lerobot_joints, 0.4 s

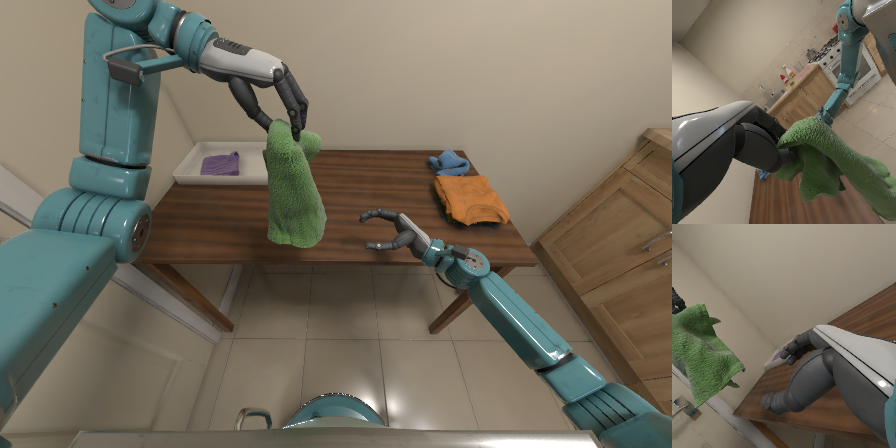R joints 17 31 -26 98 123 -32 -5, 480 -74 953, -8 100 -2, 99 8 10, 62, tips 15 9 124, 21 85 125, 4 85 125. L joints 77 17 -22 84 95 -101 -34, 496 77 1178, -2 -34 -94, 5 94 -34, 2, tips 18 -41 123, 22 -59 125, 5 -56 124. Torso joints 299. Base. Head 0 49. Camera 150 0 1352, 66 0 -75, 0 -100 0
{"right_j1.pos": 17.0, "right_j2.pos": 31.3, "right_j3.pos": -25.7, "right_j4.pos": 98.4, "right_j5.pos": 123.2, "right_j6.pos": -31.5, "right_j7.pos": -4.6, "right_grip.pos": 64, "right_thumb_x.pos": 14.8, "right_thumb_y.pos": 8.8, "right_thumb_z.pos": 124.1, "right_index_x.pos": 21.0, "right_index_y.pos": 85.5, "right_index_z.pos": 125.0, "right_middle_x.pos": 3.9, "right_middle_y.pos": 85.1, "right_middle_z.pos": 125.1, "left_j1.pos": 76.8, "left_j2.pos": 17.4, "left_j3.pos": -22.0, "left_j4.pos": 83.9, "left_j5.pos": 95.1, "left_j6.pos": -100.6, "left_j7.pos": -33.6, "left_grip.pos": 2, "left_thumb_x.pos": 18.3, "left_thumb_y.pos": -40.5, "left_thumb_z.pos": 122.8, "left_index_x.pos": 21.7, "left_index_y.pos": -59.4, "left_index_z.pos": 125.4, "left_middle_x.pos": 4.5, "left_middle_y.pos": -55.7, "left_middle_z.pos": 123.9, "t1.pos": 299.1, "forward.pos": 0.0, "left.pos": 0.0, "turn_left.pos": 0.0, "pan.pos": 0.0, "tilt.pos": 48.7}

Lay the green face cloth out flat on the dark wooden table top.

{"right_j1.pos": 12.8, "right_j2.pos": 20.1, "right_j3.pos": -19.8, "right_j4.pos": 91.0, "right_j5.pos": 131.9, "right_j6.pos": -37.3, "right_j7.pos": -11.3, "right_grip.pos": 64, "right_thumb_x.pos": 14.9, "right_thumb_y.pos": 8.5, "right_thumb_z.pos": 124.1, "right_index_x.pos": 21.0, "right_index_y.pos": 85.7, "right_index_z.pos": 125.0, "right_middle_x.pos": 3.9, "right_middle_y.pos": 85.3, "right_middle_z.pos": 125.1, "left_j1.pos": 83.9, "left_j2.pos": 16.4, "left_j3.pos": -29.1, "left_j4.pos": 71.8, "left_j5.pos": 104.5, "left_j6.pos": -103.1, "left_j7.pos": -44.8, "left_grip.pos": 0, "left_thumb_x.pos": 17.4, "left_thumb_y.pos": -55.6, "left_thumb_z.pos": 116.9, "left_index_x.pos": 20.6, "left_index_y.pos": -46.0, "left_index_z.pos": 120.4, "left_middle_x.pos": 4.7, "left_middle_y.pos": -53.5, "left_middle_z.pos": 122.8, "t1.pos": 299.1, "forward.pos": 0.1, "left.pos": 0.0, "turn_left.pos": 0.0, "pan.pos": 0.1, "tilt.pos": 48.7}
